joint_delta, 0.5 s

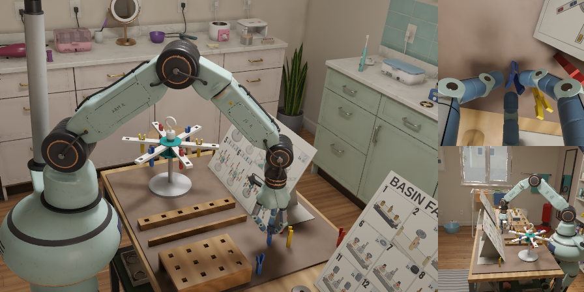R joints 29 41 91 4 44 -15, 487 -268 80, 1 0 -100, 96 -28 1, 21, tips 0 -18 146, 16 9 147, -16 9 147. Torso joints 320. Base. Camera -153 -1123 910, 41 77 -48, 90 -44 6

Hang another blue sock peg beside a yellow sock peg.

R500504502500492502490t500504500i495497500m504498500
